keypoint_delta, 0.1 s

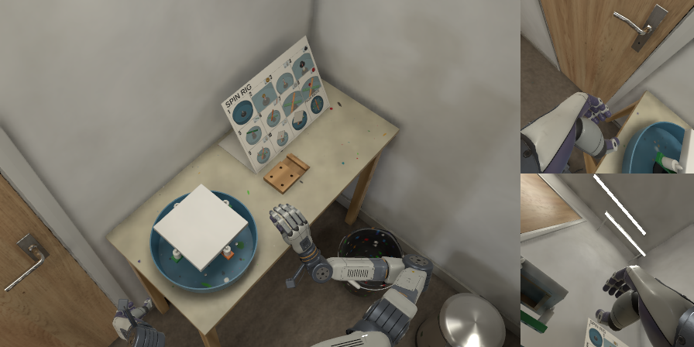R 43 1303 651, -68 -12 72, 5 -99 -13, 36, tips 15 21 124, 21 72 125, 4 73 125, -12 73 122, -27 75 109. L -325 1309 387, 17 64 75, 89 -42 15, 40, tips 15 -19 124, 21 -74 125, 4 -75 125, -12 -75 122, -28 -77 109. Camera 1470, 0 85 52, 100 0 0

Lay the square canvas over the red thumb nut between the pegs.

done
